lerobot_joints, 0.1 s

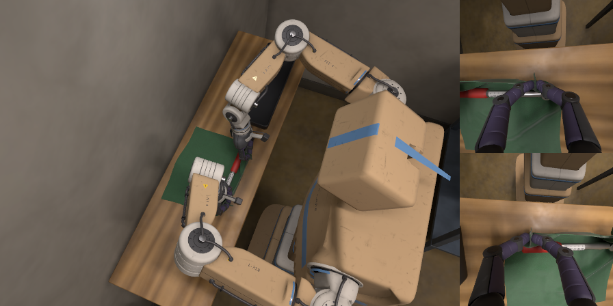R joints 105 17 -113 98 -64 23 81, 344 -133 49, -22 12 -97, 0 99 12, 0, tips 0 -19 145, 0 -2 143. L joints 101 2 -109 85 -67 25 83, 345 49 49, -22 -12 -97, 1 99 -12, 0, tips 0 6 146, 0 -10 146. Torso joints 495. Base. Camera 198 368 1179, 17 -39 -90, -93 -38 -1
{"right_j1.pos": 104.5, "right_j2.pos": 16.9, "right_j3.pos": -113.3, "right_j4.pos": 97.6, "right_j5.pos": -64.2, "right_j6.pos": 23.5, "right_j7.pos": 80.9, "right_grip.pos": 0, "right_thumb_x.pos": 0.0, "right_thumb_y.pos": -18.8, "right_thumb_z.pos": 145.3, "right_index_x.pos": 0.0, "right_index_y.pos": -1.8, "right_index_z.pos": 143.5, "left_j1.pos": 101.4, "left_j2.pos": 2.2, "left_j3.pos": -108.9, "left_j4.pos": 84.6, "left_j5.pos": -66.8, "left_j6.pos": 25.2, "left_j7.pos": 83.2, "left_grip.pos": 0, "left_thumb_x.pos": 0.0, "left_thumb_y.pos": 6.2, "left_thumb_z.pos": 145.6, "left_index_x.pos": 0.0, "left_index_y.pos": -10.3, "left_index_z.pos": 146.2, "t1.pos": 494.6, "forward.pos": 0.0, "left.pos": 0.0, "turn_left.pos": 0.0}

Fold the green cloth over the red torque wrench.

{"right_j1.pos": 104.5, "right_j2.pos": 16.9, "right_j3.pos": -113.3, "right_j4.pos": 97.7, "right_j5.pos": -64.2, "right_j6.pos": 23.4, "right_j7.pos": 80.9, "right_grip.pos": 0, "right_thumb_x.pos": 0.0, "right_thumb_y.pos": -9.9, "right_thumb_z.pos": 142.2, "right_index_x.pos": 0.0, "right_index_y.pos": -11.1, "right_index_z.pos": 138.4, "left_j1.pos": 101.2, "left_j2.pos": 2.2, "left_j3.pos": -108.9, "left_j4.pos": 84.7, "left_j5.pos": -66.8, "left_j6.pos": 25.0, "left_j7.pos": 83.3, "left_grip.pos": 0, "left_thumb_x.pos": 0.0, "left_thumb_y.pos": -4.1, "left_thumb_z.pos": 140.4, "left_index_x.pos": 0.0, "left_index_y.pos": 5.8, "left_index_z.pos": 139.0, "t1.pos": 494.6, "forward.pos": 0.1, "left.pos": 0.0, "turn_left.pos": 0.0}
